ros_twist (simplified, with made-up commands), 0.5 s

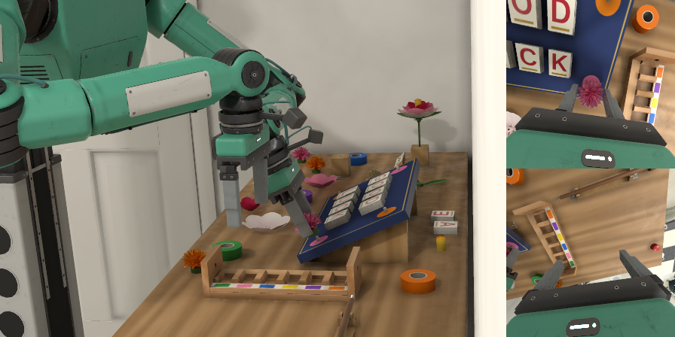R 516 -288 197, -1 -1 -100, 0 -100 1, 110. L 521 -8 73, 41 5 -91, 11 -99 0, 49. Base. Camera 972 -1443 578, -35 90 -25, 94 34 -8

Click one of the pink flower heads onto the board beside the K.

right_twist: {linear: {x: 0.000, y: 0.000, z: 0.000}, angular: {x: 0.00, y: 0.00, z: 0.00}}
right_gripper: {position: 0.110}
left_twist: {linear: {x: 0.016, y: 0.001, z: -0.017}, angular: {x: 0.00, y: 0.02, z: -0.01}}
left_gripper: {position: 0.048}
cmd_vel: {linear: {x: 0.000, y: 0.000}, angular: {z: 0.000}}
